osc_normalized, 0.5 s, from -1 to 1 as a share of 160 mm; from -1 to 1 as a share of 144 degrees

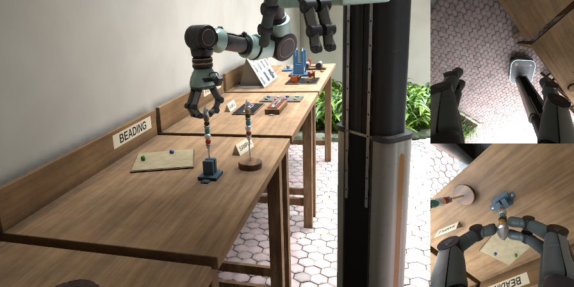R 269 -283 189, 0 0 -100, 97 25 0, 15, tips 0 -17 130, 12 15 130, -12 15 130. L 411 362 448, 0 0 -100, 0 -100 0, 126, tips 0 75 145, 12 -74 147, -12 -74 147. Base. Camera 819 946 501, -41 -87 -28, -90 44 -7

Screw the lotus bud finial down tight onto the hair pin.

[0.007, -0.005, -0.001, 0.000, 0.000, 0.424, 0.76, 0.000, 0.000, 0.000, 0.000, 0.000, 0.000, 0.000, 0.000, 0.000, 0.000, 0.000, 0.000, 0.000, 0.000, 0.000, -1.00, 0.000, 0.000, 0.000, 0.000, 0.000, 0.000, 0.000, 0.000, 0.000, 0.000, 0.000, 0.000]
